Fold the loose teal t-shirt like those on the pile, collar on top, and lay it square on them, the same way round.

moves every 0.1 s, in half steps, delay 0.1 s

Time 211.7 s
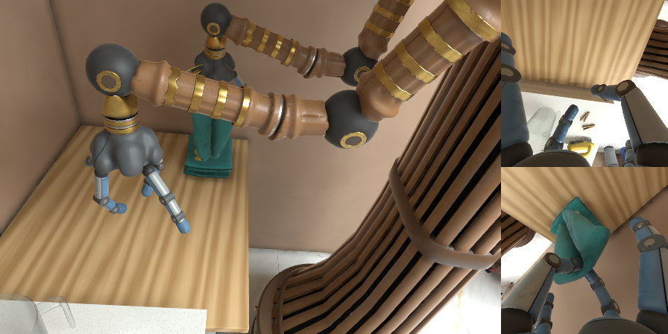C539 R488628497499596527497473596004t500487674i615500677m501510672r384500677e592581479 L458627377500600500557500582042t500531679i646500657m500469678r354500657e561572387

R506498473482500500500
R506500471480500499500
R509500471480500499500m499493497
R509500471480500499500
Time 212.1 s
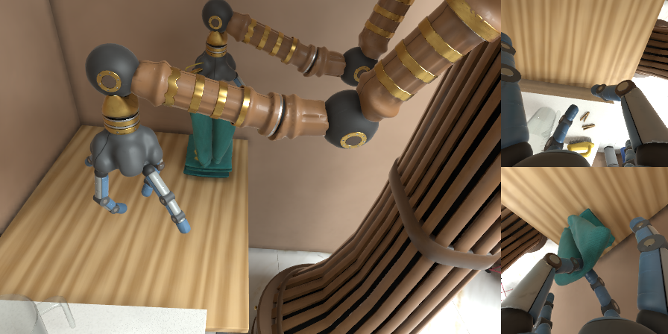C539 R490628490499599514497486599004t500487675i615500677m501510672r384500677e592581480 L458627377500600500557500582042t500531679i646500657m500469678r354500657e561572387

R508500469480500499500
R506500471479500500500m499492496
R506502471479500500500t500507496
R508502469480500499500
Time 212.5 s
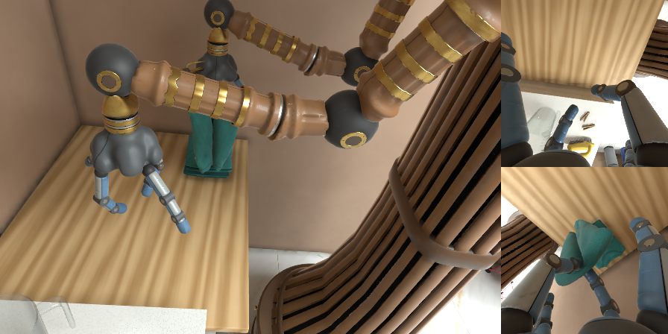C539 R491629483500600499496501600003t500486675i615500677m501509672r384500677e593581480 L458627377500600500557500582042t500531679i646500657m500469678r354500657e561572387

R508502469480500499500t500508496
R506502471480500499500
R506502471482500500500
R506502471482500500500m499492495
